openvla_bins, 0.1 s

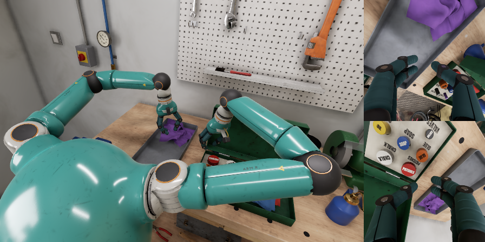R 116 93 780, -18 69 70, -95 6 -31, 25, tips 0 -22 146, 12 21 147, -12 20 147. L -52 38 882, 12 82 56, 95 -25 17, 25, tips 0 22 146, 12 -20 147, -12 -20 147. Base. Camera 665, 5 -83 -55

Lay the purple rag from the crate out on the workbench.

127 127 128 127 137 136 51 128 128 128 128 128 128 128 128 128 126 128 131 130 139 137 51 128 128 128 128 128 128 128 128 128 128 128 128
